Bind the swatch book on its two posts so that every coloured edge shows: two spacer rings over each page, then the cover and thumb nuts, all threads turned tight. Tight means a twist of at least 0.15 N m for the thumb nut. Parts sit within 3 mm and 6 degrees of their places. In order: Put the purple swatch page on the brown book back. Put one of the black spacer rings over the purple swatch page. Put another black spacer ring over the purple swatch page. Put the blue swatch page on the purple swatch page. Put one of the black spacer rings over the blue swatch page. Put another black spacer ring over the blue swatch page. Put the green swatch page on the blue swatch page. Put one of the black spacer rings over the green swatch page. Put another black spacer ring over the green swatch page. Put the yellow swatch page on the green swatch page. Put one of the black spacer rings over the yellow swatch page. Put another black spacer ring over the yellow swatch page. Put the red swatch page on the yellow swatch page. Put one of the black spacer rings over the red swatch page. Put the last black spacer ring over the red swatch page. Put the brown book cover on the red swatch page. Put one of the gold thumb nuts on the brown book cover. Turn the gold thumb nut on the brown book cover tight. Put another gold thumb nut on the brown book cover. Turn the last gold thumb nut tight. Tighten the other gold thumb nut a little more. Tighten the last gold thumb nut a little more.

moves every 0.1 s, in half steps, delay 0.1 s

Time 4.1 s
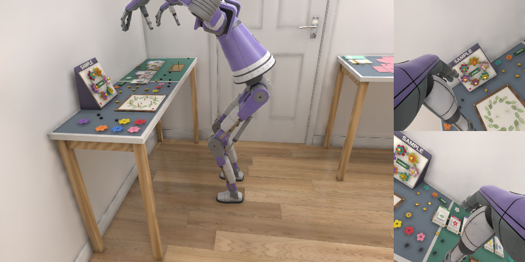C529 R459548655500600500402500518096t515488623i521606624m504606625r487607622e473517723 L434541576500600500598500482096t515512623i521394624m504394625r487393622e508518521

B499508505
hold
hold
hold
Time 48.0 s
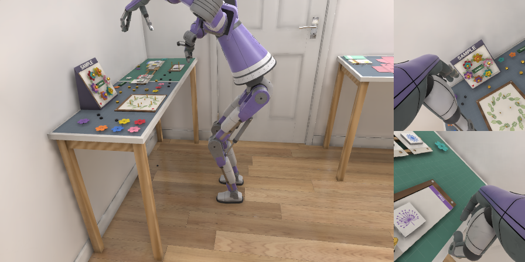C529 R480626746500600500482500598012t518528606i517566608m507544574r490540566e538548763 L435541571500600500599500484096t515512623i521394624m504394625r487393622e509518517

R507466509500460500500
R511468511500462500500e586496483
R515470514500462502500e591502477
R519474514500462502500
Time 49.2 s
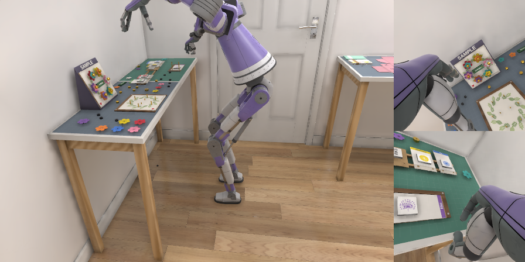C529 R485615751500600500435500576012t518528606i517566608m507544574r490540566e570545756 L435541571500600500599500483096t515512623i521394624m504394625r487393622e509518517

B528517456
B538522442
B543525436
B543525435
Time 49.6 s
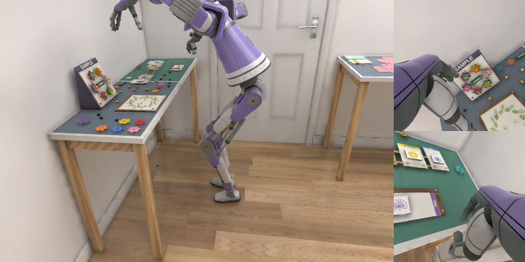C529 R487614753500600500444500583012t518528606i517566608m507544574r490540566e572545748 L417541579500600500596500472096t515512623i521394624m504394625r487393622e485518517

B538522441
B531518452
B520512469
B508505487
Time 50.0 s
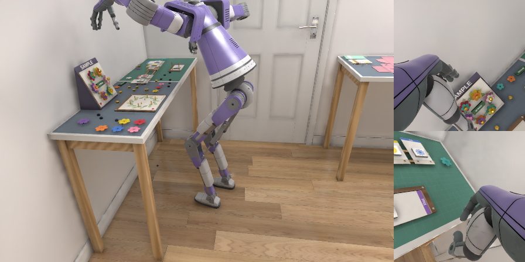C529 R490615755500600500458500591012t518528606i517566608m507544574r490540566e574545736 L393541594500600500591500458096t515512623i521394624m504394625r487393622e448518524

hold
hold
hold
hold
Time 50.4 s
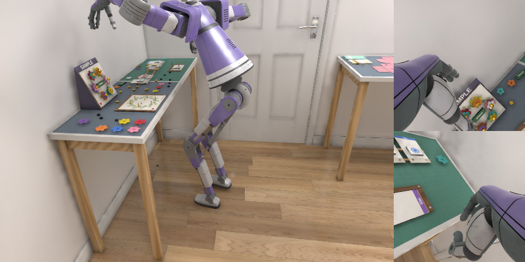C529 R491615756500600500461500592012t518528606i517566608m507544574r490540566e574545734 L389541599500600500589500454096t515512623i521394624m504394625r487393622e443518525

hold
hold
R504500500
R510496501500498500500
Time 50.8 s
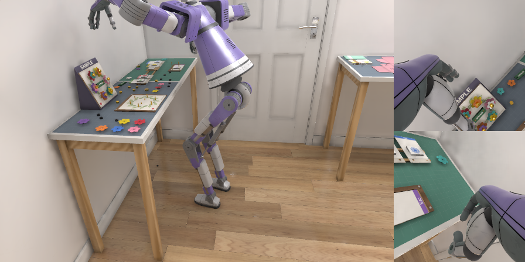C529 R491615756500600500461500592012t518528606i517566608m507544574r490540566e574545735 L389541599500600500589500454096t515512623i521394624m504394625r487393622e443518525

R520492504500496500500
R526490505500494500500
R524492504500494500500
R514496501
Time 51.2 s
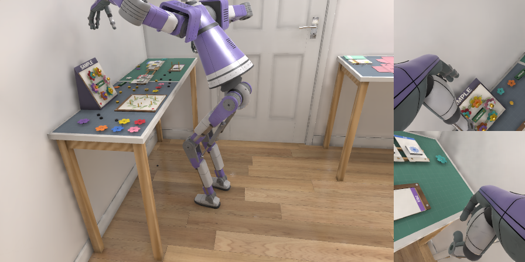C529 R494614756500600500460500591012t518528606i517566608m507544574r490540566e578545730 L389541599500600500589500454096t515512623i521394624m504394625r487393622e443518525

hold
R500500500
hold
hold
B498505500
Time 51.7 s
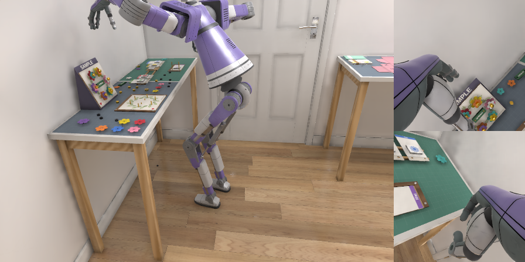C529 R496613756500600500458500591012t518528606i517566608m507544574r490540566e580544728 L389541599500600500589500454096t515512623i521394624m504394625r487393622e443518525

B496513499
B494521499
B493526498
B493528498
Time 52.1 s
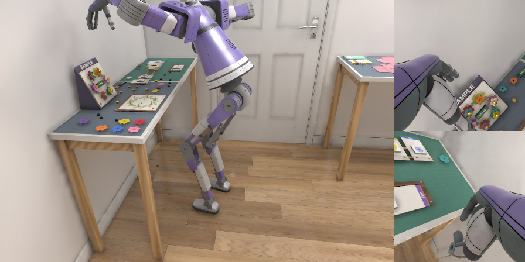C529 R495613750500600500458500591012t518528606i517566608m507544574r490540566e579544723 L387541593500600500589500454096t515512623i521394624m504394625r487393622e442518520

B493526498
B495520499
B497510500
hold
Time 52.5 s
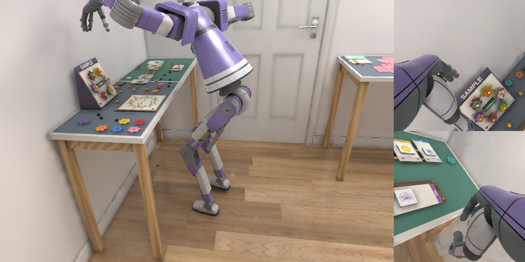C529 R494612740500600501458500591012t518528606i517566608m507544574r490540566e577544712 L385541583500600500589500454096t515512623i521394624m504394625r487393622e439518510

hold
hold
hold
hold
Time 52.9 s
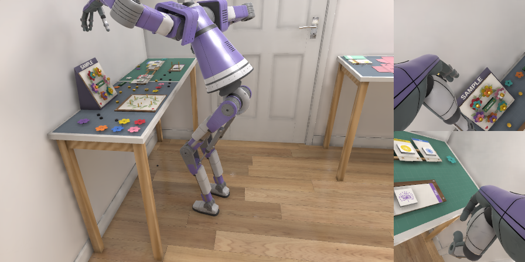C529 R494613741500600500458500591012t518528606i517566608m507544574r490540566e577544712 L385541584500600500589500454096t515512623i521394624m504394625r487393622e439518509

hold
hold
R520500504500496500500
R541500508500492500500
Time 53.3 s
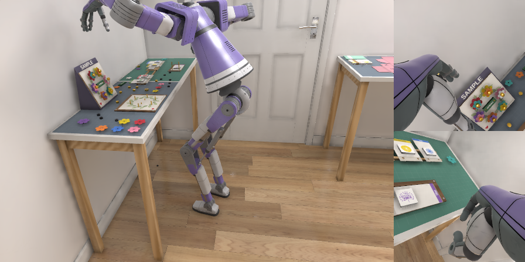C529 R494613741500600500458500591012t518528606i517566608m507544574r490540566e577544712 L385541584500600500589500454096t515512623i521394624m504394625r487393622e439518509

R563498511500488500500
R579502514500484500500
R579518516500482500500e537470431
R569536513500482502500
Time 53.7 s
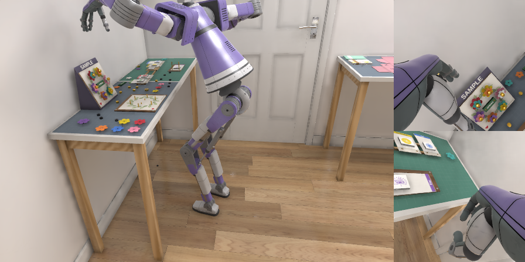C529 R508613743501600500449500586012t518528606i517566608m507544574r490540566e586539700 L385541583500600500589500454096t515512623i521394624m504394625r487393622e439518509

R543560508500482502500
R524574504500484500500
R508570503500488500500
R502550500
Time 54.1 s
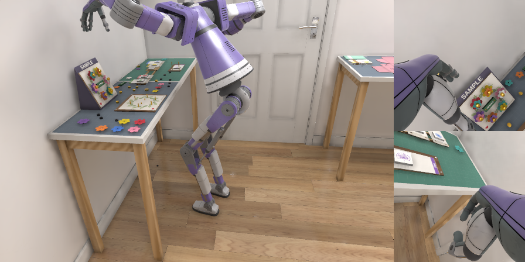C529 R516626745500600500439500579012t518528606i517566608m507544574r490540566e588538695 L385541583500600500589500454096t515512623i521394624m504394625r487393622e439518509

R500526498
R500508500
hold
hold
R500476500500486500500
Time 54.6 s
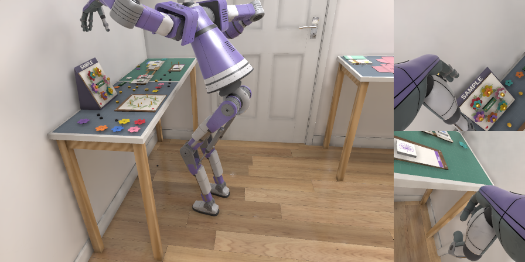C529 R516631745500600500438500579012t518528606i517566608m507544574r490540566e587542697 L385541583500600500589500454096t515512623i521394624m504394625r487393622e439518509

R498450500500474500500e487424513
R496440500500468500500e476402518
R494440501500468500500e464396522
R494446503500470500500
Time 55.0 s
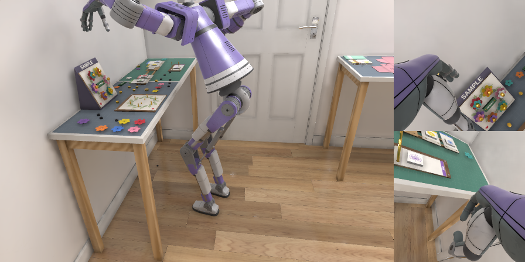C529 R516623745500600500427500569012t518528606i517566608m507544574r490540566e585529699 L385541583500600500589500454096t515512623i521394624m504394625r487393622e439518509

R493452505500476500500
R493458505500478500500
R491462505500478500500
R485478505498472500500
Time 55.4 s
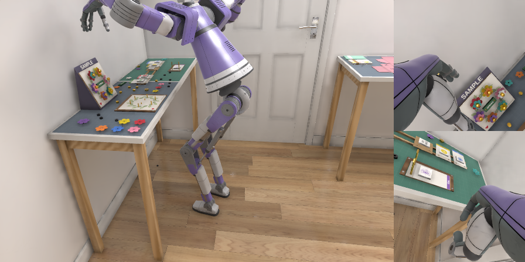C529 R514612746500600501415500553012t518528606i517566608m507544574r490540566e571506705 L385541583500600500589500454096t515512623i521394624m504394625r487393622e439518509

R479496506498466500500
R483528504498462500500
R492558501500460500500
R500574500500460500500
